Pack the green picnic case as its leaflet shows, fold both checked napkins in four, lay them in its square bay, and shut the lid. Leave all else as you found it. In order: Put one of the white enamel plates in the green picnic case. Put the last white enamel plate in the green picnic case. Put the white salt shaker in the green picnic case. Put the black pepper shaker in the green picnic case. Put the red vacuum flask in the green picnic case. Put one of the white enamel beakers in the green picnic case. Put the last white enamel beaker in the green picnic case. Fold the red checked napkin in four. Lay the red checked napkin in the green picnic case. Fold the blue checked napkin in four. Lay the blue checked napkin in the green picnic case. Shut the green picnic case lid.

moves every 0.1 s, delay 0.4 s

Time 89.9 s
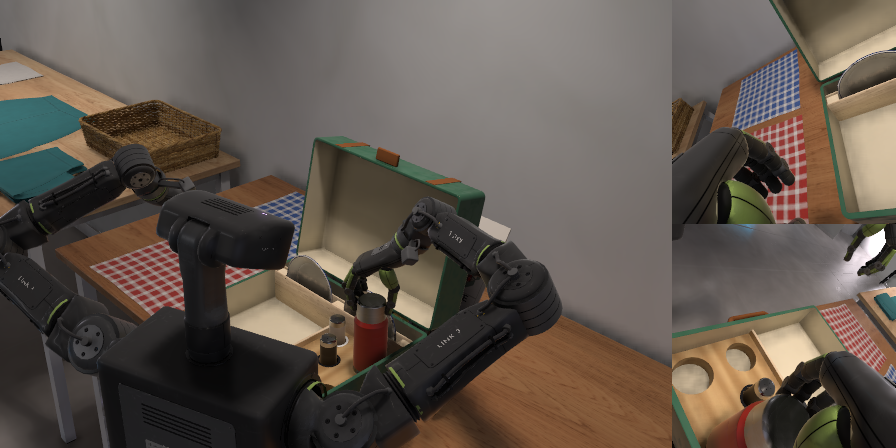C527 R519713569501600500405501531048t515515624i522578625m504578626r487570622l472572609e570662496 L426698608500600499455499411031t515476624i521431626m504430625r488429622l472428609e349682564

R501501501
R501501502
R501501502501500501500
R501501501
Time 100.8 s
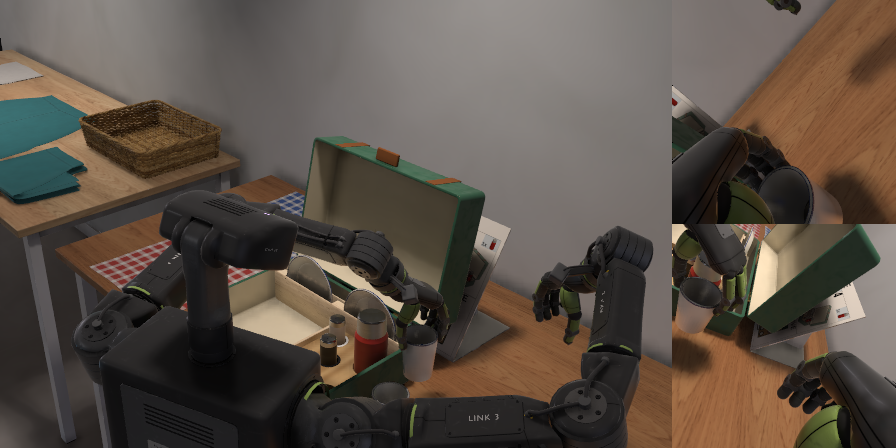C527 R596698533500600501462499592056t515511624i521582625m504582626r487583622l472584609e581678448 L541719550501600500410501456058t515490624i522417626m503415625r487421622l473420609e451671577

L447490519500491500500e459492514
L446503517500490501500e460497515
L453513510500487501500e471498509
L464528496500479501500e492497500
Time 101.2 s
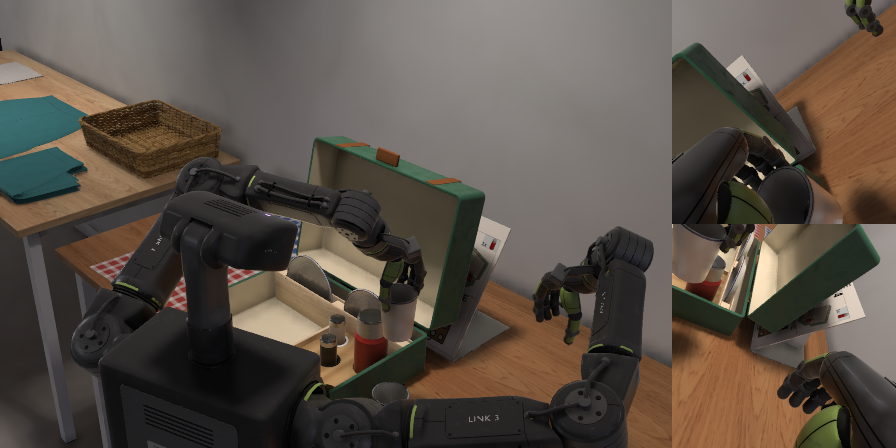C527 R596698533500600501462499592056t515511624i521582625m504582626r487583622l472584609e581678448 L529695550500600501432501426058t515490625i522417626m503416625r487422622l473420609e443651570

L475540484500472501500e515495491
L485546480500471501500e530498488
L490547482500475500500t499478497m501510499r501502500e534503489
L493543488500484500500e528508494
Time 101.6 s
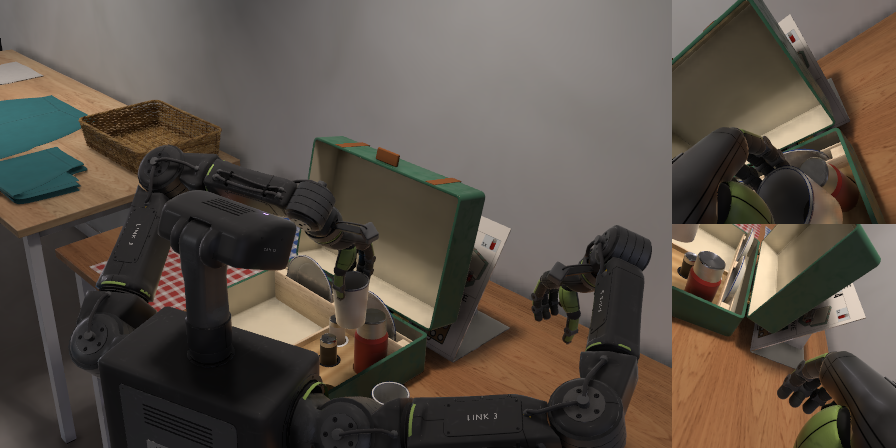C527 R596698533500600501462499592056t515511624i521582625m504582626r487583622l472584609e581678448 L508695557501600501445501416058t515490625i522417626m503416625r487422622l473420609e427649575

L495536494500492500500e521511498
L497526498e514510501
L499516499e508506501
hold
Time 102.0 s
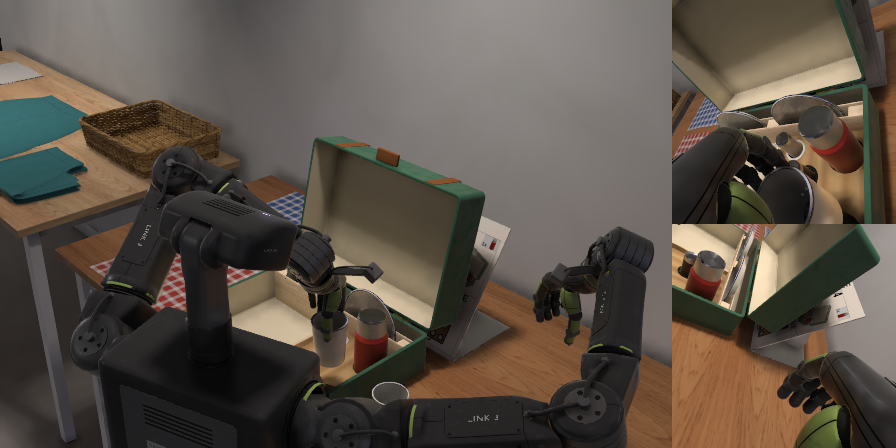C527 R596698533500600501462499592056t515511624i521582625m504582626r487583622l472584609e581678448 L500714550500600501482501402058t515490625i522417626m503416625r487422622l473420609e436648571

L499501499
hold
hold
hold
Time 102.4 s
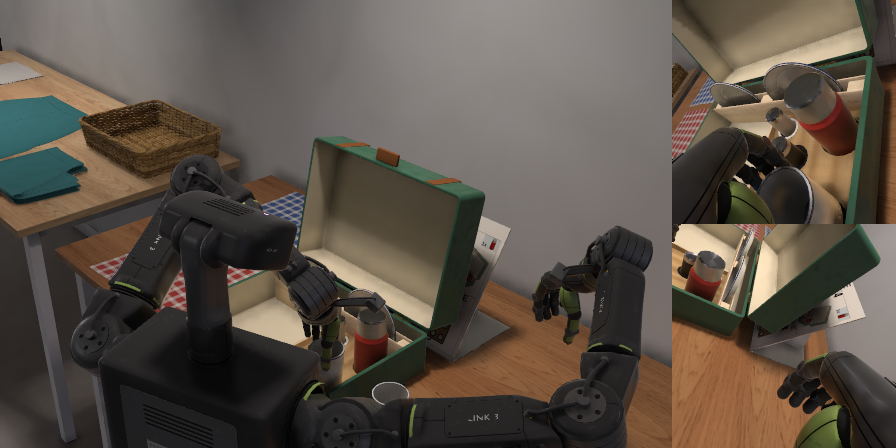C527 R596698533500600501462499592056t515511624i521582625m504582626r487583622l472584609e581678448 L499725549500600501489501401058t515490625i522417626m504415626r488421622l473420609e442652571

L498500500500500501500
L497502500
L496503500500500501500
L496502500501500501500
L497502500501500501500
L497502500501500501500
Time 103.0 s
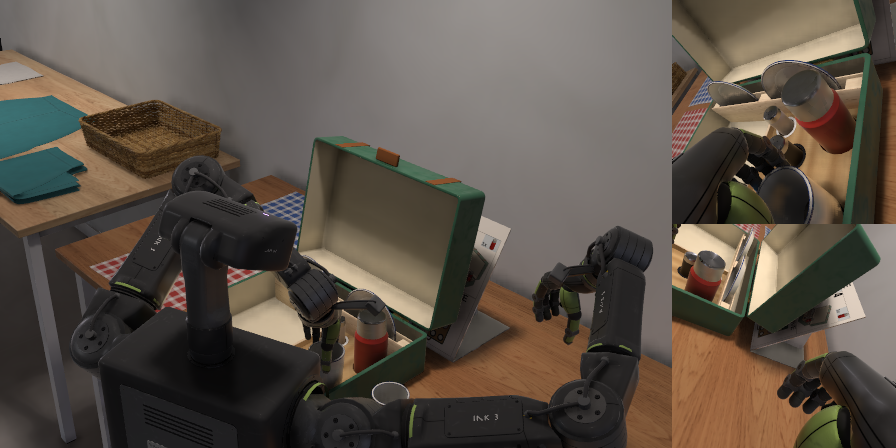C527 R596698533500600501462499592056t515511624i521582625m504582626r487583622l472584609e581678448 L499727548499600501489501401058t515490624i522417626m504415626r488421622l473420609e442652571

L497503500500500501500
L498504500
L499504500
L499504500
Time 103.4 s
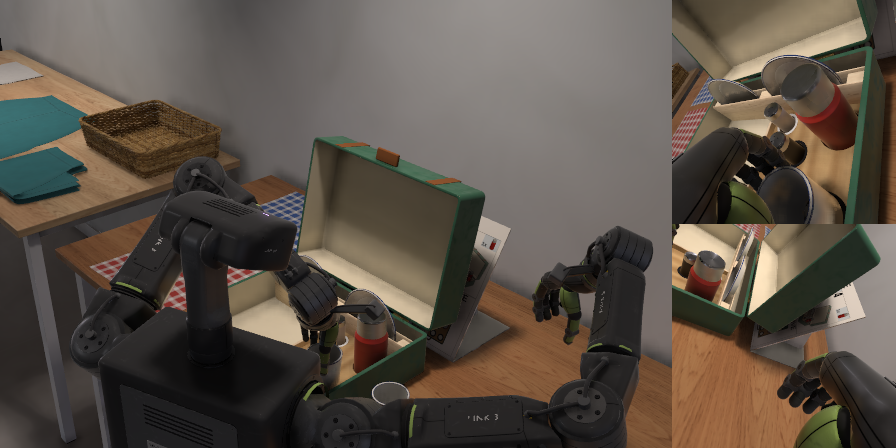C527 R596698533500600501462499592056t515511624i521582625m504582626r487583622l472584609e581678448 L498728549498600501489501401058t515490624i522417626m504415626r488421622l473420609e443653571

L499505499
L499505499
L499505500
L499504500
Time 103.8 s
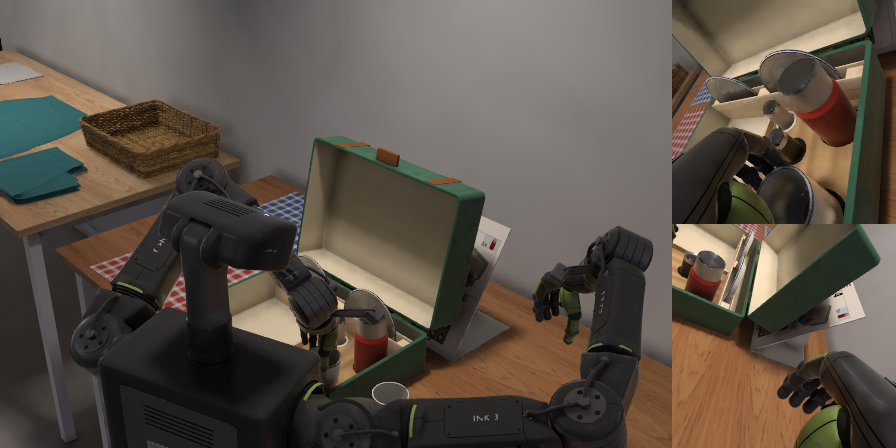C527 R596698533500600501462499592056t515511624i521582625m504582626r487583622l472584609e581678448 L497730549497600502489501401058t515490624i522417626m504415626r488421622l473420609e444654571

L499504500
L498505500e504509504
L498505499e505513507
L499505500e505513506
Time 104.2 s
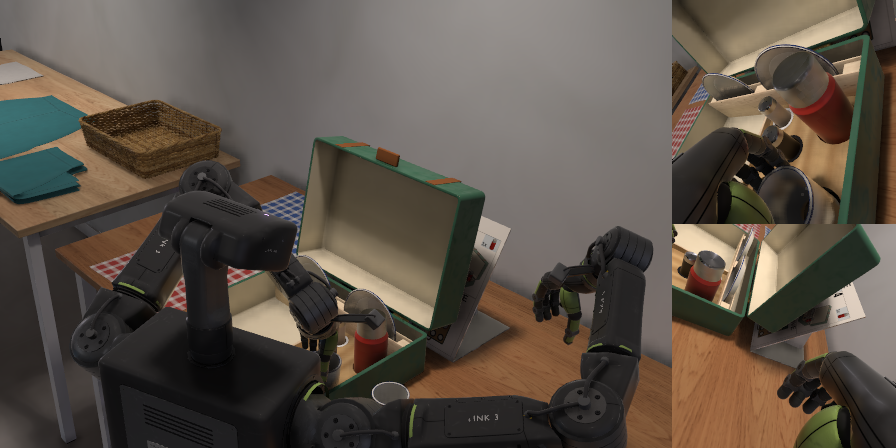C527 R596698533500600501462499592056t515511624i521582625m504582626r487583622l472584609e581678448 L498733549497600501489501401058t515490624i522417626m504415626r488421622l473420609e445655571

L499505500e504512505
L499505500e504512505
L499504499e504512505
L498505499e504512504
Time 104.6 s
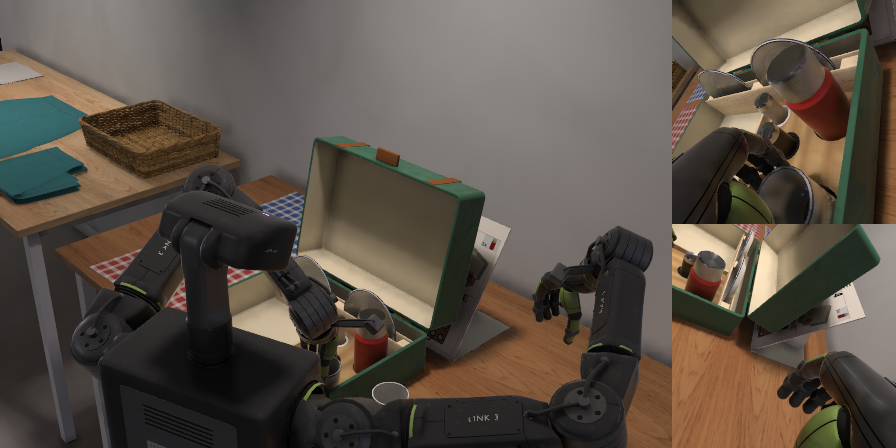C527 R596698533500600501462499592056t515511624i521582625m504582626r487583622l472584609e581678448 L497735549497600501489501401058t515490624i522417626m504415626r488421622l473420609e446658573

L499499500e501497497
L499498499t502478497i498511499m502511498r500503499
hold
hold
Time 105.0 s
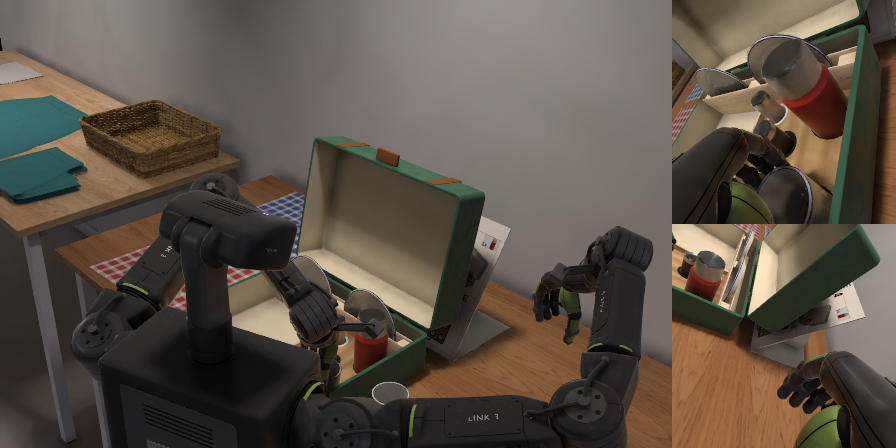C527 R596698533500600501462499592056t515511624i521582625m504582626r487583622l472584609e581678448 L498737549497600502489501401058t514489624i522417626m504415626r488421622l473420609e447663576

hold
hold
Lt500488499i499506500m500506499r500501500
Lt500499500i500501500m500501500r500501500
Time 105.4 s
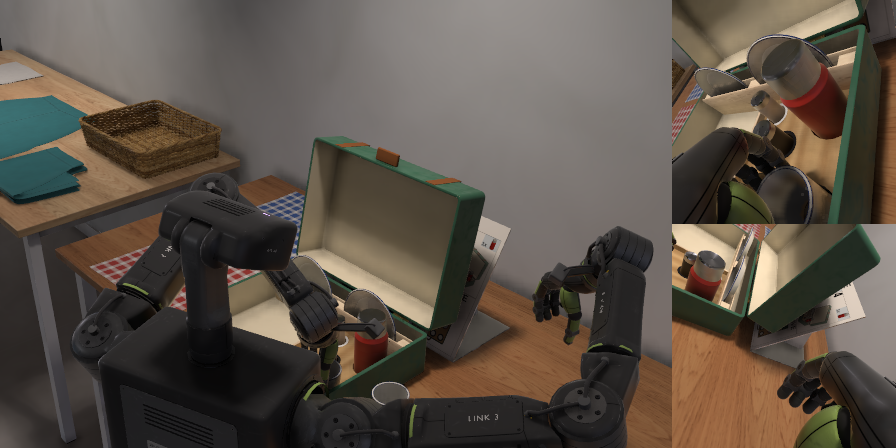C527 R596698533500600501462499592056t515511624i521582625m504582626r487583622l472584609e581678448 L498737549497600501489501401058t515490625i521417626m504416625r487422621l473420609e447662575

Lt500502500i500498500m500498500r500498500l500498500
Lt500503500i500496500m500496500r500496500l500496500
Lr500496500l500496500
Lt500502500
Lm500501500r500494500l501497500
Lm500501500r500494500
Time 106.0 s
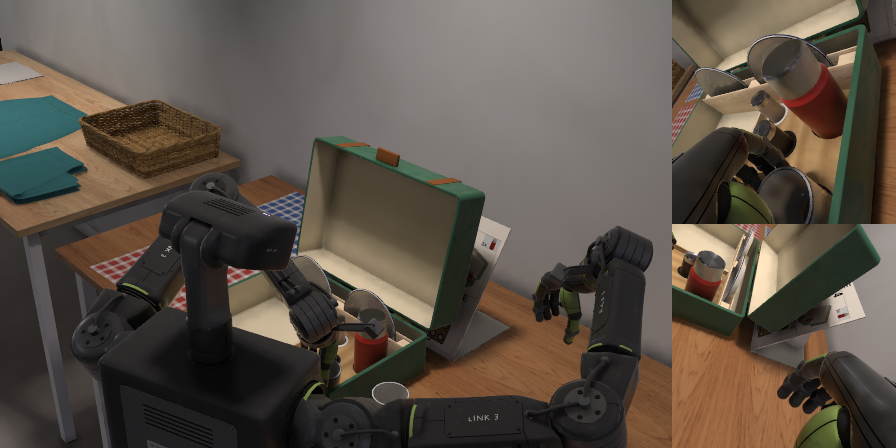C527 R596698533500600501462499592056t515511624i521582625m504582626r487583622l472584609e581678448 L498737549497600501489501401061t516492624i521416626m504415626r487422621l473419609e447662575

Ll500498500
Lt499500500
Ll500498500
L498496500t500508500i500492500m500492500r500491500l499491497
L498488500t500508500
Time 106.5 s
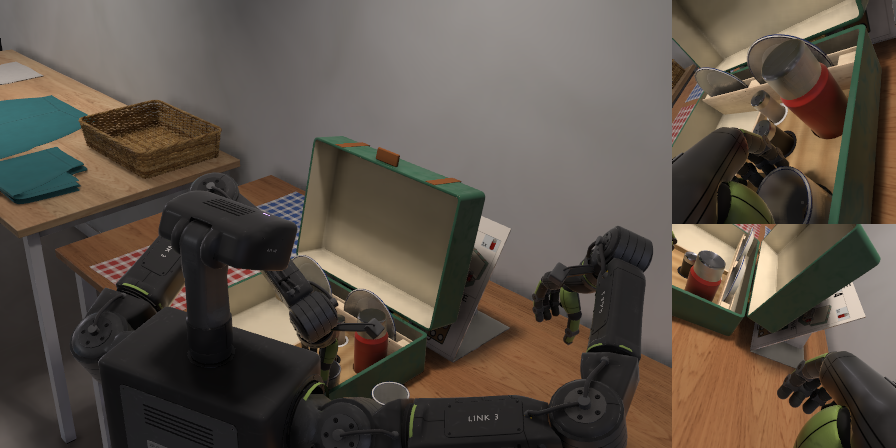C527 R596698533500600501462499592056t515511624i521582625m504582626r487583622l472584609e581678448 L498737549497600501489501401066t516494625i521413626m504413625r487414621l473413609e447662575

L502480498500502500500
L508473495500506499500
L519474489500514499500l500498499
L532482481499523499500
L543491476499530499500
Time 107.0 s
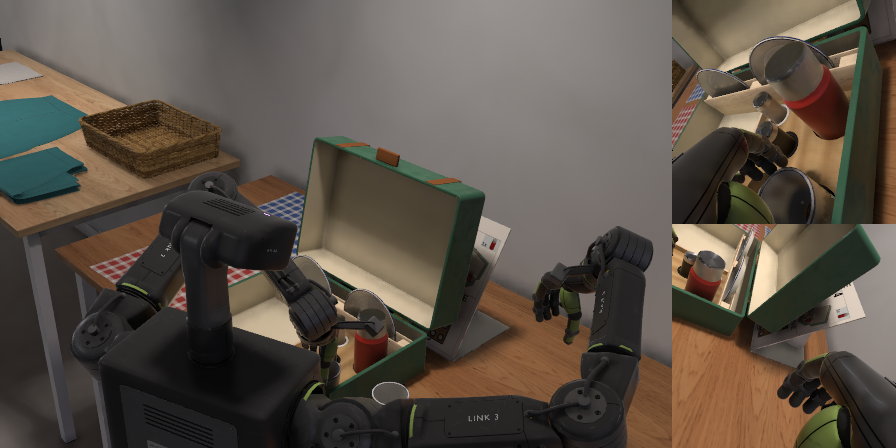C527 R596698533500600501462499592056t515511624i521582625m504582626r487583622l472584609e581678448 L497736549497600501489501401076t515499625i521408626m504408626r487407622l472407608e446661575

L549495474499534499500
L546498477499533498500e516510495
L536505483499526498500
L522510490499517498500
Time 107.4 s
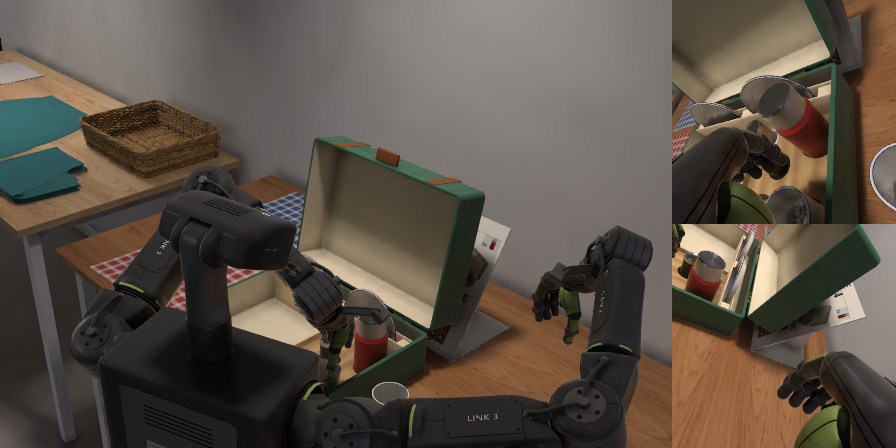C527 R596698533500600501462499592056t515511624i521582625m504582626r487583622l472584609e581678448 L506726544498600501469501405082t515502624i521405626m504405625r487403621l472405607e447658573

L510513495499508499500
L503511499
hold
L499501500500500499500
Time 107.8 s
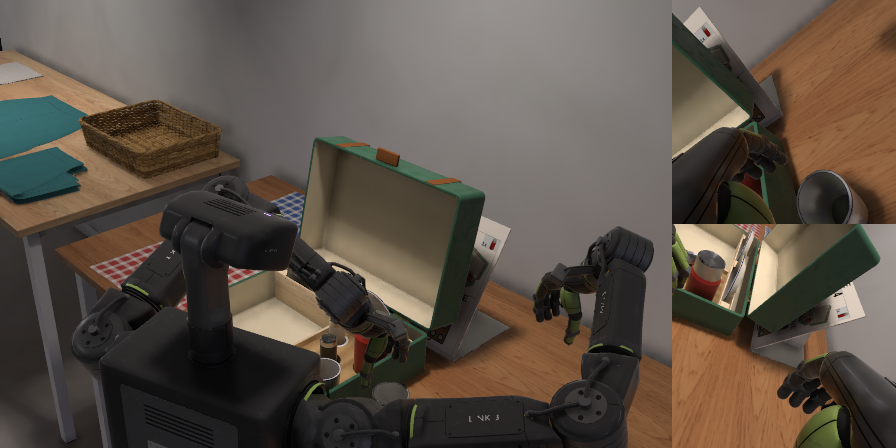C527 R596698533500600501462499592056t515511624i521582625m504582626r487583622l472584609e581678448 L525725535499600501431500428082t515502624i521405626m504405625r487403621l472405607e454663571

hold
hold
L497504497
L496509496e506511501
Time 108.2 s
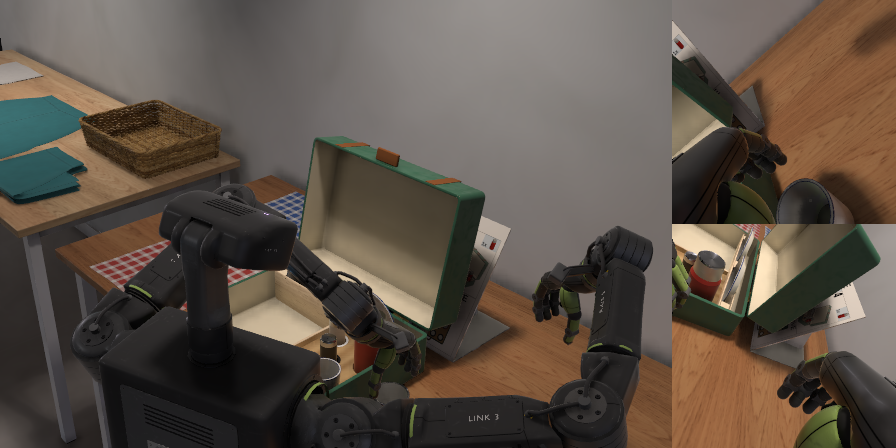C527 R596698533500600501462499592056t515511624i521582625m504582626r487583622l472584609e581678448 L528730533500600500426500433082t515502624i521405626m504405625r487403621l472405607e456666571

L497513497e507519504
L498515498e508525505
L499514499e507523504
L499511500e505518503
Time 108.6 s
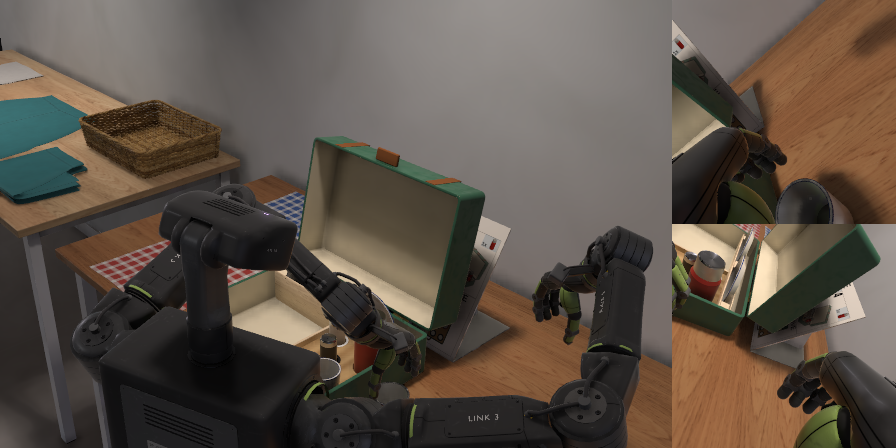C527 R596698533500600501462499592056t515511624i521582625m504582626r487583622l472584609e581678448 L528731533500600500426500433082t515502624i521405626m504405625r487403621l472405607e456666571

hold
L498501499
hold
hold
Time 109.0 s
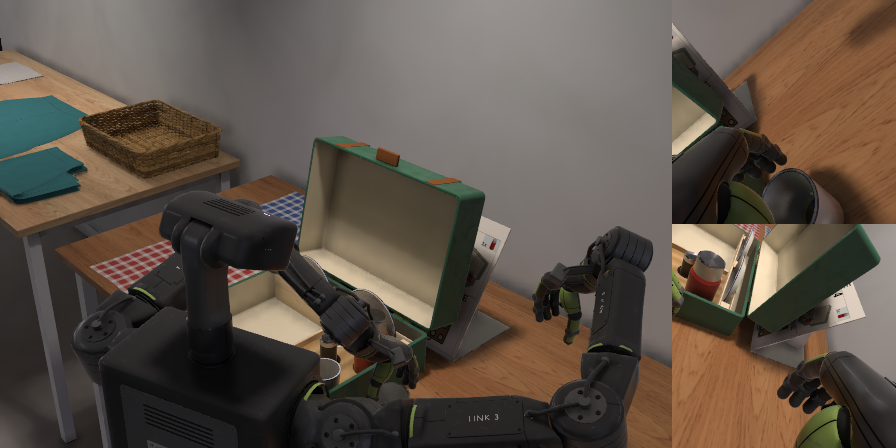C527 R596698533500600501462499592056t515511624i521582625m504582626r487583622l472584609e581678448 L527737532500600500426500433082t515502624i521405626m504405625r487403621l472405607e458675574

L499499500t500494500i500505500m500506500r500507500l500506502
Lt500488500i500511500m500512500r500513500l500512502
Lt500489500i500511500m500512500r500513500l500513501
Lt500489500i500510500m500512500r500512500
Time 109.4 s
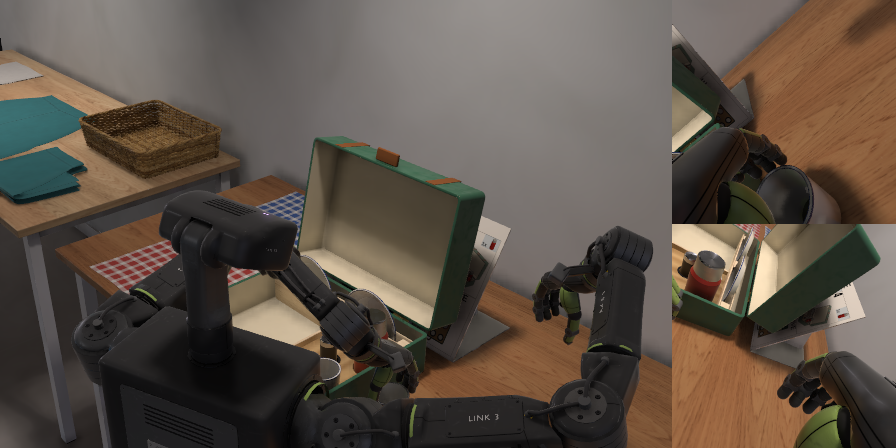C527 R596698533500600501462499592056t515511624i521582625m504582626r487583622l472584609e581678448 L527738532500600500426500433082t515502624i521405626m504405625r487403621l472405607e459678574

Lt500501500i500499500m499500500r500504500l500499500
Lt500492500i500501500m500500499
Lt500483499i500505500m500502499l500498500
Lt501479498i500510499m500506499
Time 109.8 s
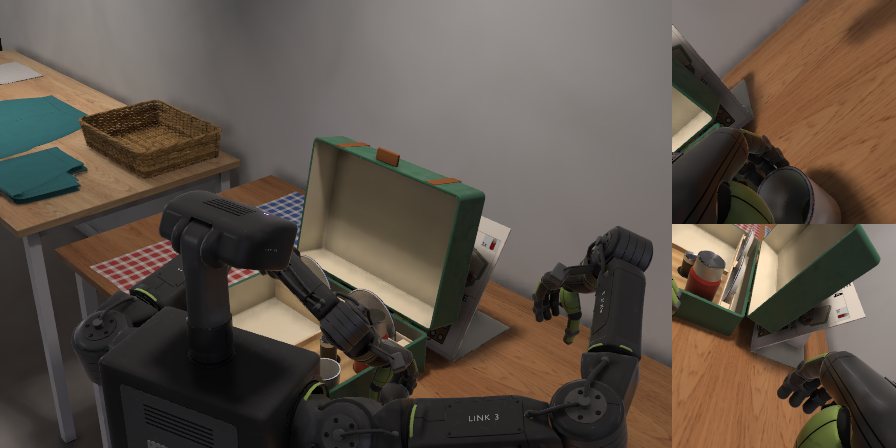C527 R596698533500600501462499592056t515511624i521582625m504582626r487583622l472584609e581678448 L527739532500600500426500433062t515493625i521415626m504415626r487415621l473418610e459677574

Lt501482498m500508499
Lt501480497i499513498m500511498r500503500l500503500
Li499513499l500504500
Lt501479497
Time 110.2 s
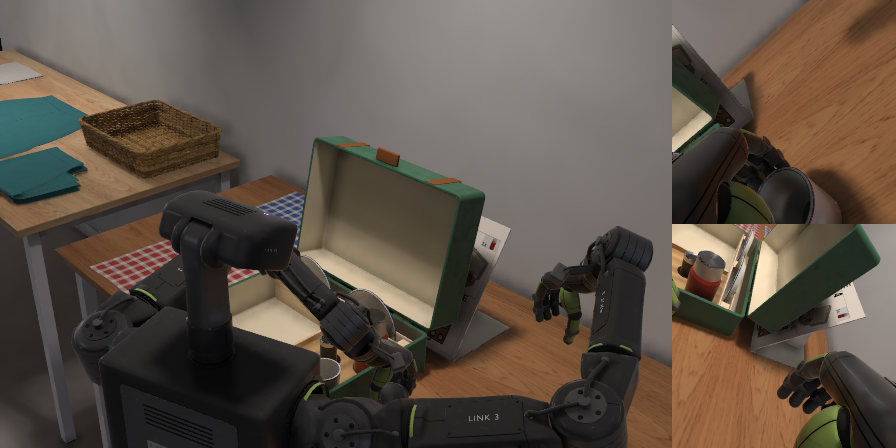C527 R596698533500600501462499592056t515511624i521582625m504582626r487583622l472584609e581678448 L527739532500600500426500433059t515490625i521416626m504414625r487420621l473417609e459677574

Lm501510499r501502500
L499497500
L499492500
L498485500500499500500
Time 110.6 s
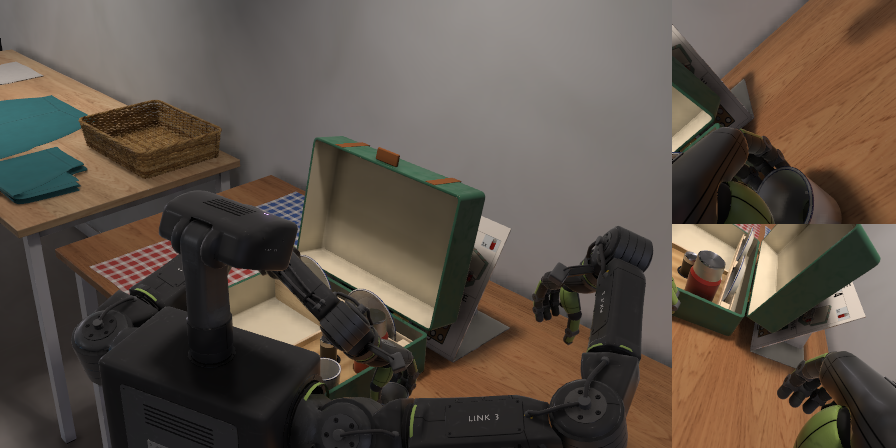C527 R596698533500600501462499592056t515511624i521582625m504582626r487583622l472584609e581678448 L527739532500600500426500433058t515489624i521417625m503416625r487421621l473420609e459678574

L496473498500496500500
L492461497500491500500e497470489
L486453498500484500500e492450480
L479452502500478500500e485440473
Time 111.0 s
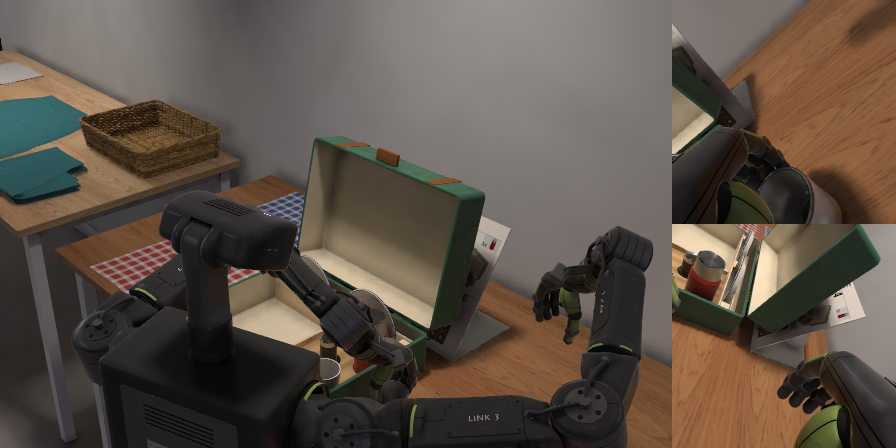C527 R596698533500600501462499592056t515511624i521582625m504582626r487583622l472584609e581678448 L527737532500600500426500433058t516490625i521417625m504416625r488421622l473421609e458677574

L474459514500475500500e479451480
L470469528500475500500e475471495
L468479542500477500500t499478497r500502500e471487510
L466486551500478501500e468494516
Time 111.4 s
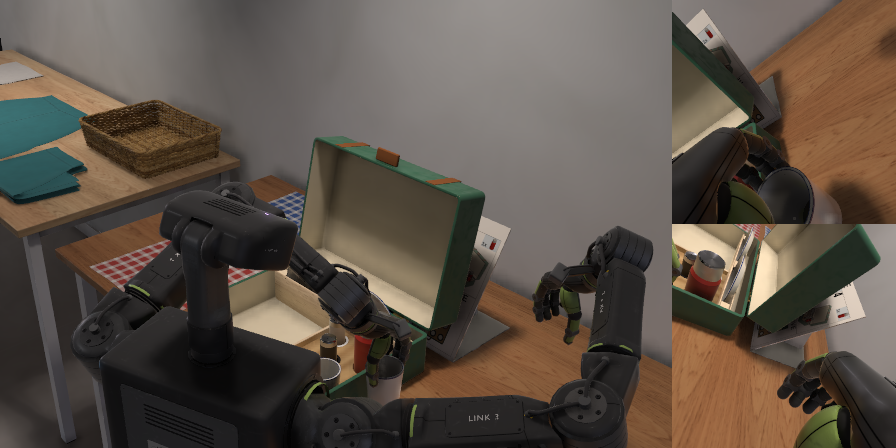C527 R596698533500600501462499592056t515511624i521582625m504582626r487583622l472584609e581678448 L524720532500600500439500421058t516490625i521417625m504416625r488421622l473421609e456664570

L465490552500479501500e466498517
L464493546500481500500e466500516
L458502536500485500500e464500514
L455511524500490501500e462494507
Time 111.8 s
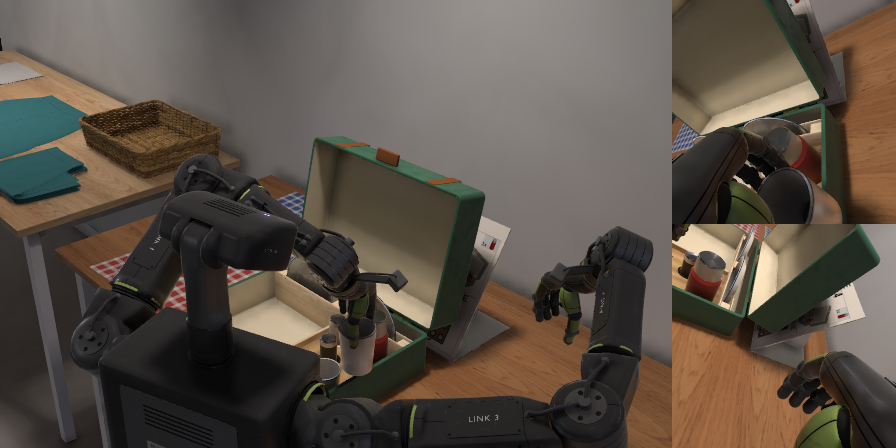C527 R596698533500600501462499592056t515511624i521582625m504582626r487583622l472584609e581678448 L511708545501600500470500405058t515490625i521417625m504416625r488422622l473421609e445650568

L457522513501494501500e468497506
L464528506501497500500e478504508
L477531502500498500500
L489530501
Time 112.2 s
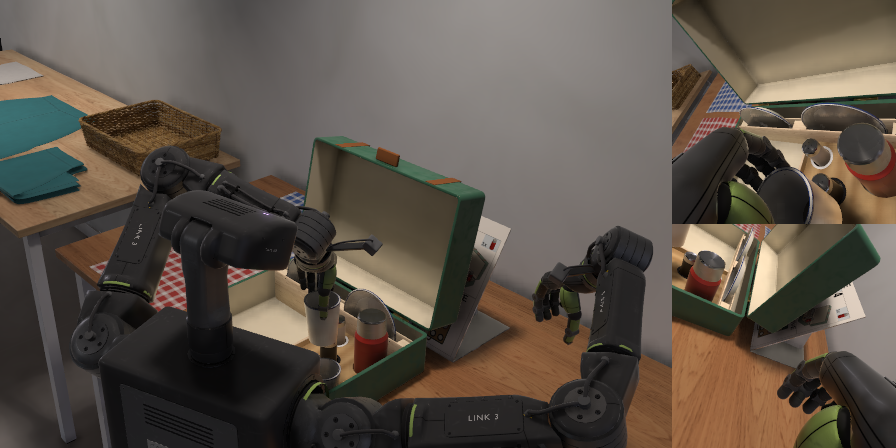C527 R596698533500600501462499592056t515511624i521582625m504582626r487583622l472584609e581678448 L495708564501600500495500400058t515490625i521417625m504416625r488421622l473421609e428649575

L497524500
L499516499
L499507499
hold
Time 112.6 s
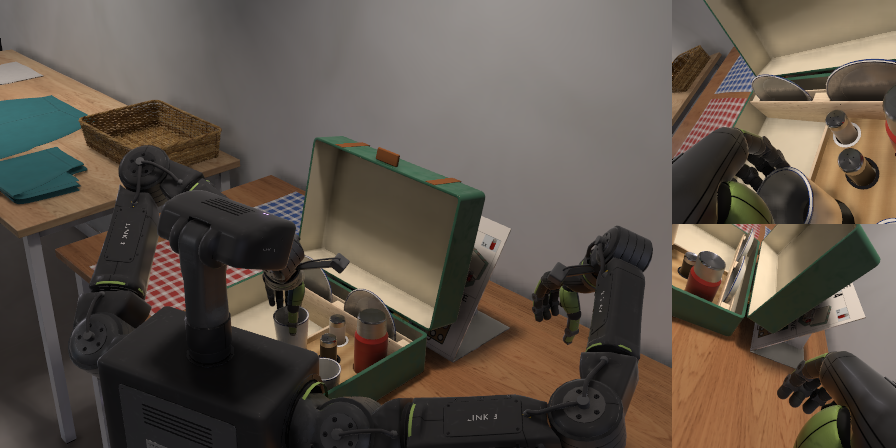C527 R596698533500600501462499592056t515511624i521582625m504582626r487583622l472584609e581678448 L483719567501600500500500400058t515490625i521417625m504416625r488421622l473421609e418651578

hold
hold
hold
L499500499501500500500
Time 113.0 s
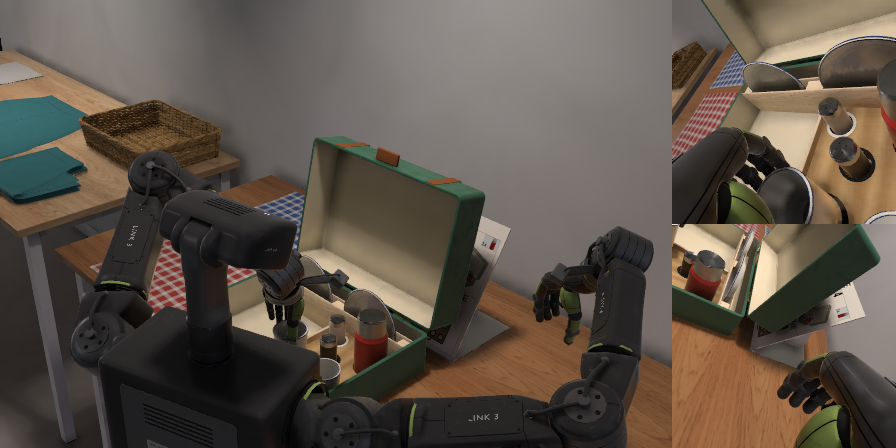C527 R596698533500600501462499592056t515511624i521582625m504582626r487583622l472584609e581678448 L482727567500600500500500400058t515490625i521417625m504416625r488421622l473421609e421654580

L499502499501500501500
L499504499501500502500
L499504499501500501500
L499504499
L498504499
L498505499
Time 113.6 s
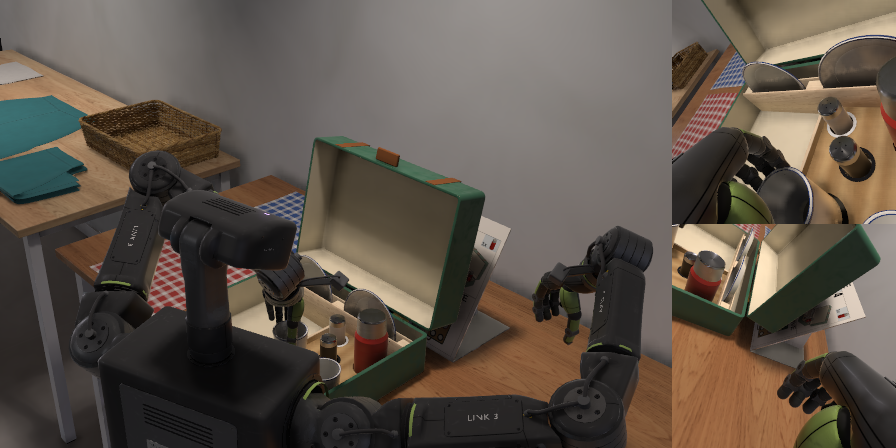C527 R596698533500600501462499592056t515511624i521582625m504582626r487583622l472584609e581678448 L482727566499600501500501400058t515490625i521417625m504416625r488421622l473421609e422654580

L499505499
L499505500
L499504500
L498504500
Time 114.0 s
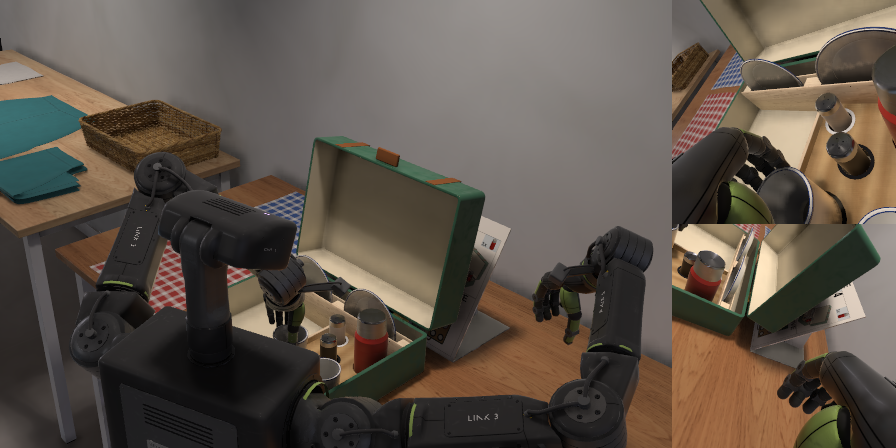C527 R596698533500600501462499592056t515511624i521582625m504582626r487583622l472584609e581678448 L482729566498600502500502400058t515490625i521417625m504416625r488421622l473421609e423655581

L499505499
L499505499
L499504500
L499504500
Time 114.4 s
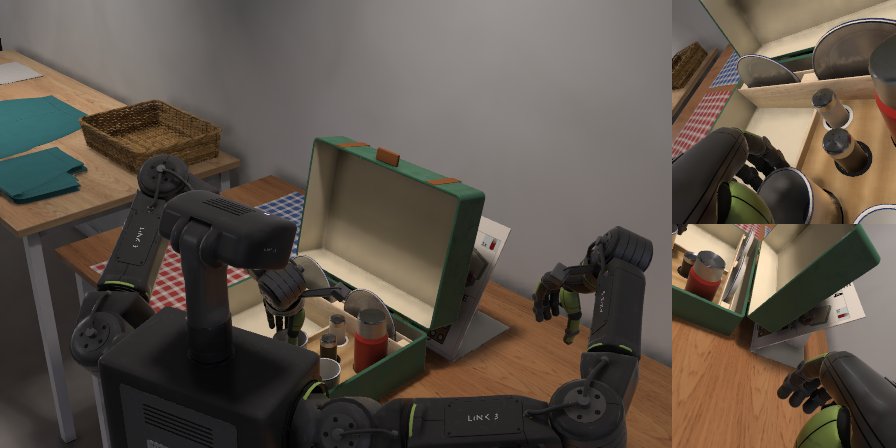C527 R596698533500600501462499592056t515511624i521582625m504582626r487583622l472584609e581678448 L482732566498600502500502400058t515490625i521417625m504416625r488421622l473421609e424656581

L499505499
L499505499
L499505500
L499504500501500500500
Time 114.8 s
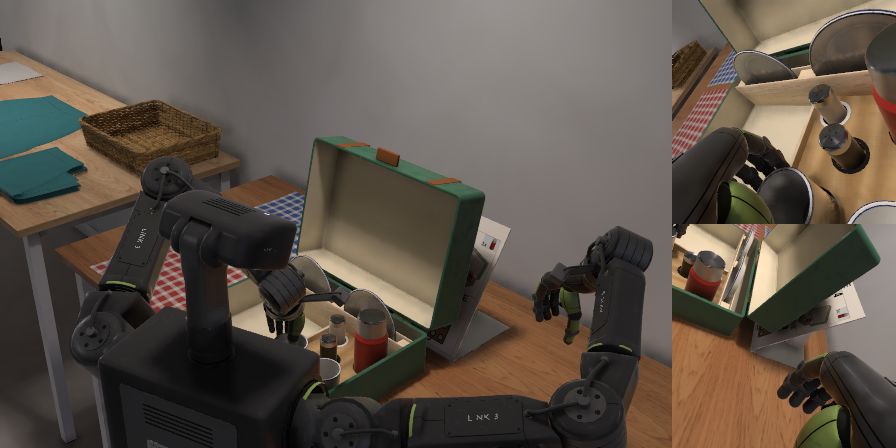C527 R596698533500600501462499592056t515511624i521582625m504582626r487583622l472584609e581678448 L482734566498600502500502400058t515490625i521417625m504416625r488421622l473421609e425657582

L499499499500500500500
L498498499t502478497m501509499r499503499
hold
hold
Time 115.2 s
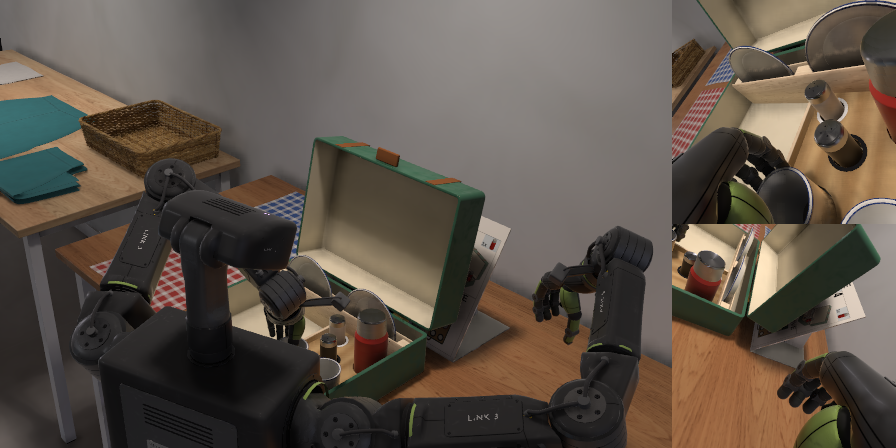C527 R596698533500600501462499592056t515511624i521582625m504582626r487583622l472584609e581678448 L482737566498600502500502400058t515490624i521417625m504416625r487421622l473421609e427659582

L499499500
hold
Lt500482498i500509499m501507499r500501500
Lt500493500i500504500m500503500
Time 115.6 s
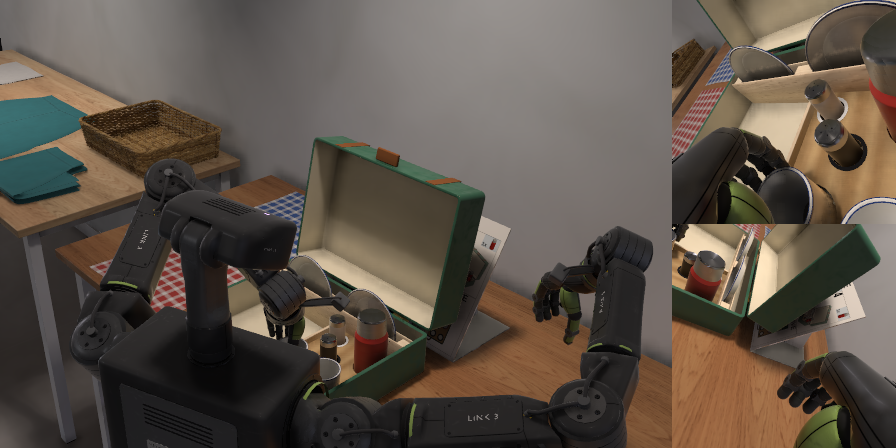C527 R596698533500600501462499592056t515511624i521582625m504582626r487583622l472584609e581678448 L482737566498600502500502400058t515490624i521417625m504416625r487422621l473421609e426659582

Lt500501500i500499500m500499500r500499500l500499500
Lt500503500i500497500m500497500r500497500l500497500
Lt500503500i500496500m500496500r500496500l500496500
hold
Lt500502500m500499500r500495500l500495500
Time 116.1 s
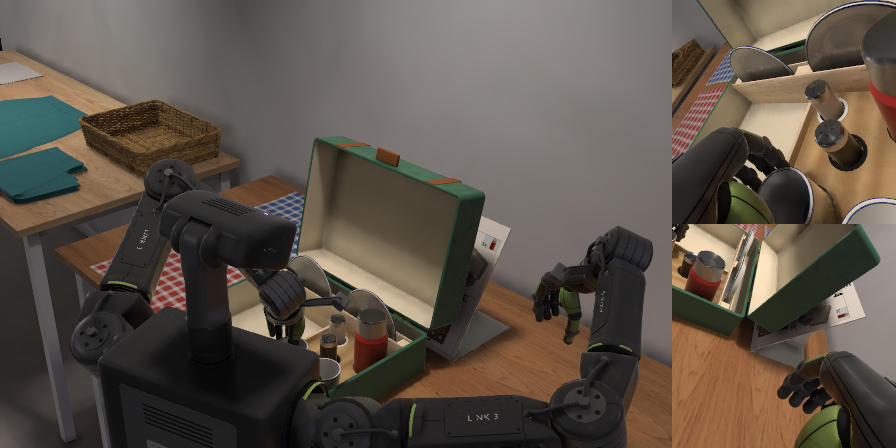C527 R596698533500600501462499592056t515511624i521582625m504582626r487583622l472584609e581678448 L482737566498600502500502400059t515491625i522417625m504416626r486422621l473421609e426659582

Lt500501500m500501500r501494500
hold
Lt500499500l501499500
hold
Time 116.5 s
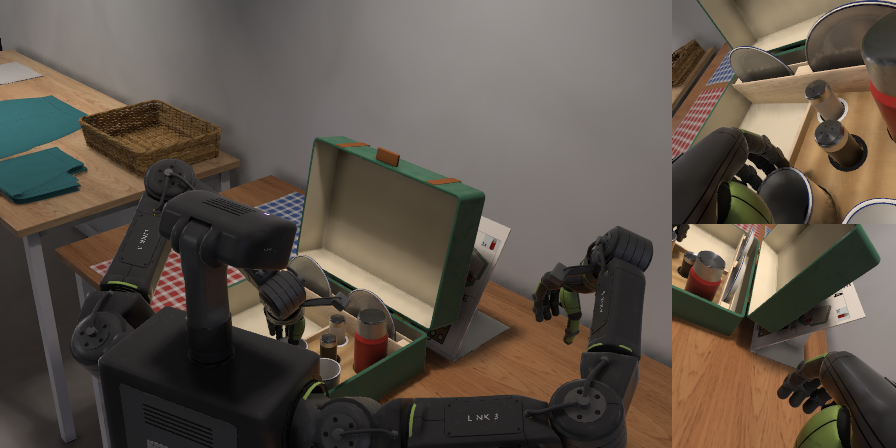C527 R596698533500600501462499592056t515511624i521582625m504582626r487583622l472584609e581678448 L482737566498600502500502400066t515494625i522413626m504412626r486418621l473417609e426659582

R498498500t500503500i500497500m500497500r500497499l500498500 Ll500499500
R493494505503498500500t500508500i500496500 L498493500l499498500
R487488512507496501500t500502500i500498500r500498500 L498485500
R478478521512494502500 L495475503500502500500l500499500
R469470529517492503500t500498500 L491467508500504500500
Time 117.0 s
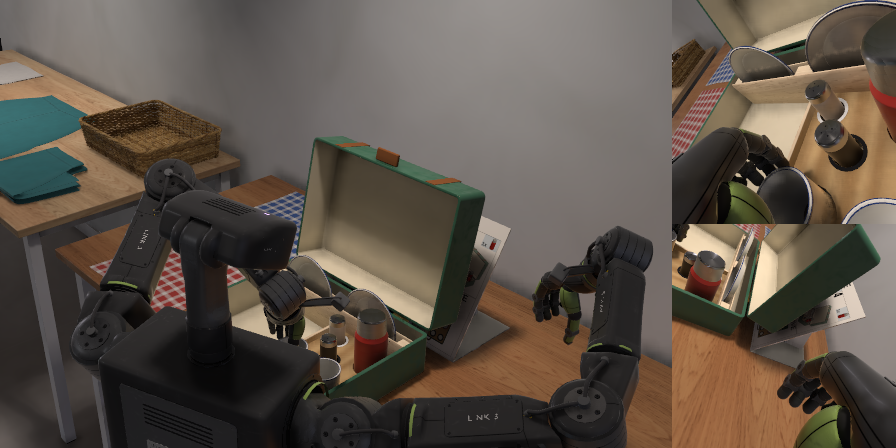C527 R596698533500600501462499592056t515511624i521582625m504582626r487583622l472584609e581678448 L482737566498600502500502400066t515494625i522413626m504413626r487413621l473412609e426659582

R462464533521491504500 L482466517500509500500
R459461533522490505500 L474469526500514500500
R459459532522491506500 L467472533500517500500
R458458530522492507500e500494508 L464473537499517500500e423517496
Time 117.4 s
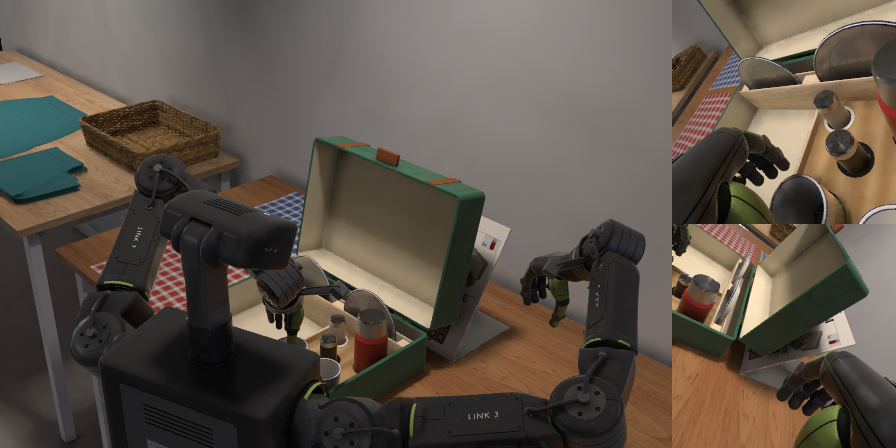C527 R589692540497599514456486589049t515515624i521579625m504579626r487580622l472582609e582677449 L481729567498600502498502400066t515494625i522413626m504413626r487413621l472410609e423656581

R458457526522494509500 L464472538499516500500e429521490
R459455523521495510500 L465471536500514500500e440522487
R460454521520496512500 L465471535500513500500e450523485
R460452521520498513500 L465471536500513500500
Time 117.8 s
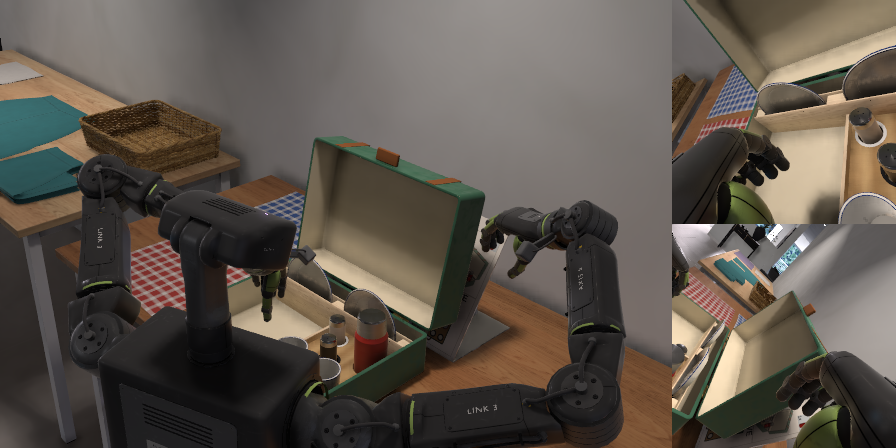C527 R574677554488591539447461575050t515514624i521579625m504579626r487580622l472582609e582675453 L472717577499600502481501402066t515494625i522413626m504413626r487413621l472410609e398657582

R461453520519500515500 L465473535500514500500
R460452520517502518500 L467475534500514500500
R461455522512507522500 L475481526500511501500
R461462524507511525500 L483487517500508501500
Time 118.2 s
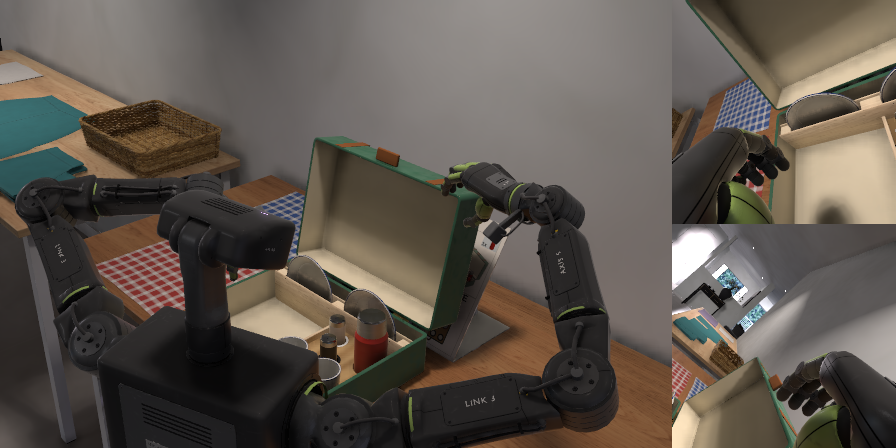C527 R554655567470569566451430552050t515514624i521579625m504579626r487580622l472582609e582673458 L456704595500600500458500409066t515494625i522413626m504413626r487413621l472410609e371666577

R465480522500513522500 L492493508
R471498518493514518500 L497497502
R477508516489515516500e460442494
R477525512482515512500e450442494
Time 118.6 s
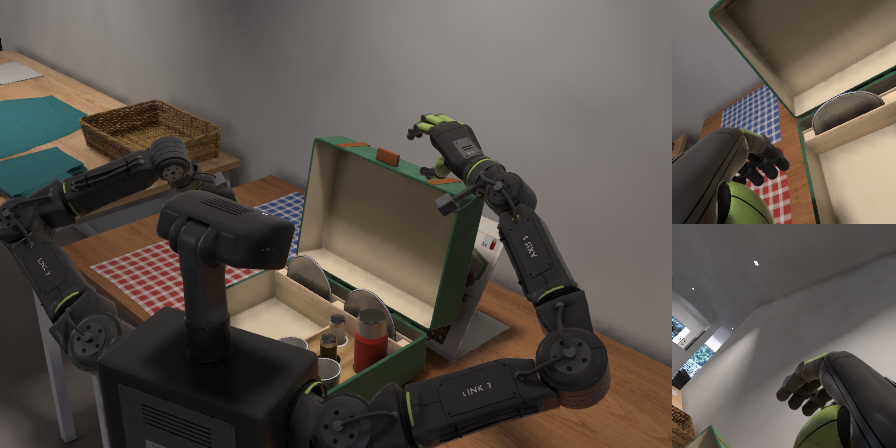C527 R537635577460544580476410537050t515514624i521579625m504579626r487580622l472582609e581669464 L444694608500600500442500418066t515494625i522413626m504413626r487413621l472410609e360674573

R476543508474515507500e438441494
R482542501476512503500e447457495
R489531496482507500500e471479498
R493524493486504498500e489493500
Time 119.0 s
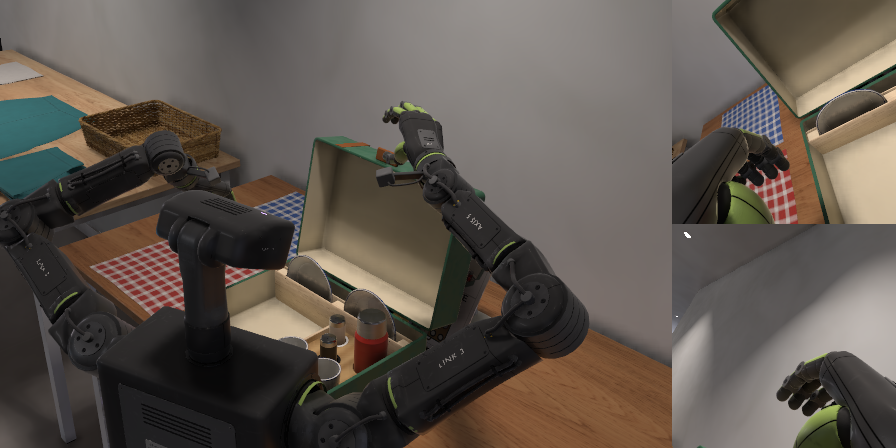C527 R525635586465543583509413549050t515514624i521579625m504579626r487580622l472582609e568648464 L443693610500600500441500420066t515494625i522413626m504413626r487413621l472410609e359674572

R493522493488503498500e493496501
R492523493488502498500e492495503 L501499499500501500500
R489527489485502497500e494496503
R487534483481502495500e503502505
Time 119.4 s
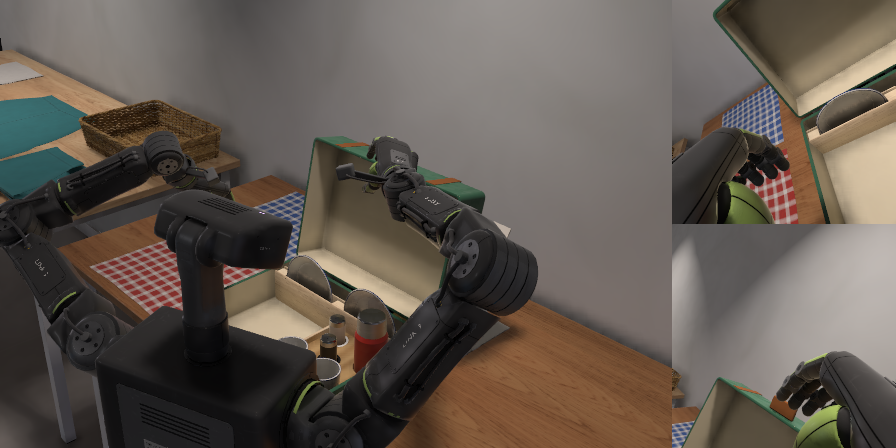C527 R518652586474566570521433571050t515514624i521579625m504579626r487580622l472582609e550632463 L442693610500600500441500419066t515494625i522413626m504413626r487413621l472410609e359674573

R485542477477501493500e514509511
R486545469474499491500e521514517
R487545464472499490500e520515521
R486541465473500490500e511511527
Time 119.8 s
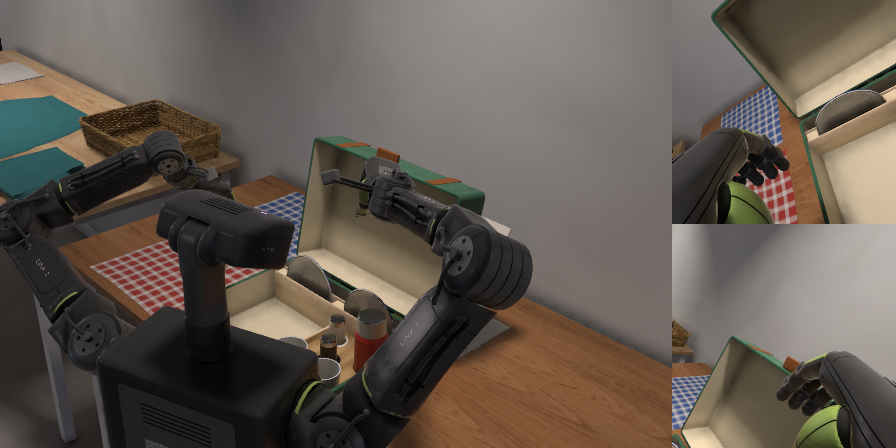C527 R514664582479580556522448582050t515514624i521579625m504579626r487580622l472582609e548630464 L442693610500600500440500420066t515494625i522413626m504413626r487413621l472410609e359675572

R483534474476503491500e498504533
R478523497483511494500e475490540
R474513519489519496500e453481545 L500499499
R471505536495525498500e443483548
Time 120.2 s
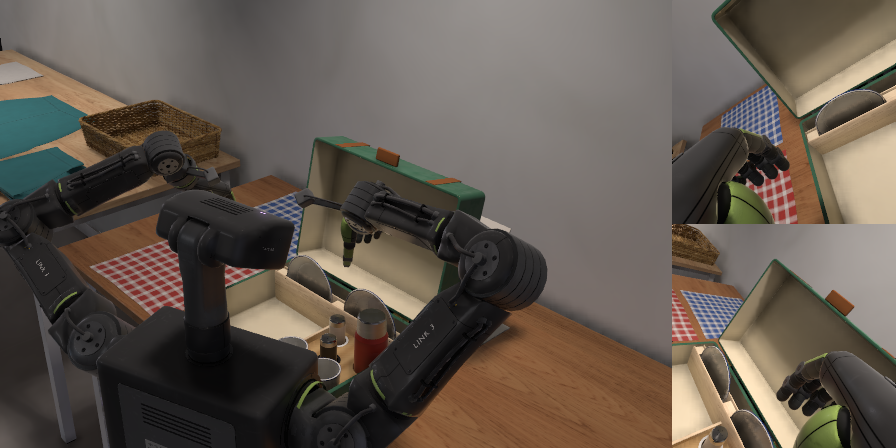C527 R508684567491597522517480596050t515514624i521579625m504579626r487580622l472582609e554635470 L443693610500600500440500420066t515494625i522413626m504413626r487413621l472410609e359675572

R472501541499526500500e449497551
R480499533501521500500e467507543
R488499521501514500500e481510530
R496499508e491505515
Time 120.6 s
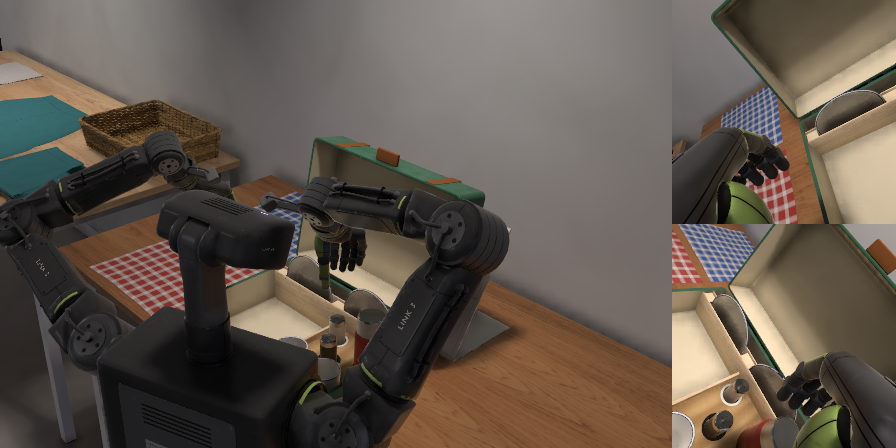C527 R499693568500600500536500593050t515514624i521579625m504579626r487580622l472582609e545632486 L443693610500600500440500420066t515494625i522413626m504413626r487413621l472410609e359675572

R499499501
hold
R500499499500500500500
hold
